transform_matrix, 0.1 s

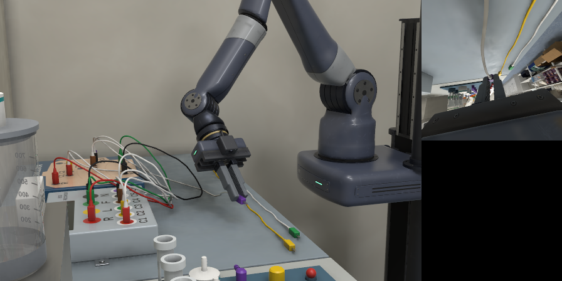R 431 250 928, -17 70 -69, -96 -28 -5, 11. Base. Camera 718 1205 1237, -23 -95 -20, -97 24 -2
matrix: 0.227 -0.958 -0.174 0.431 -0.652 -0.282 0.704 0.250 -0.724 -0.047 -0.689 0.928; gripper: 0.011
base: 0.000 0.000 0.000

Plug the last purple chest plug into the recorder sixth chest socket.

matrix: 0.366 -0.920 -0.139 0.452 -0.733 -0.377 0.565 0.234 -0.573 -0.105 -0.813 0.976; gripper: 0.000
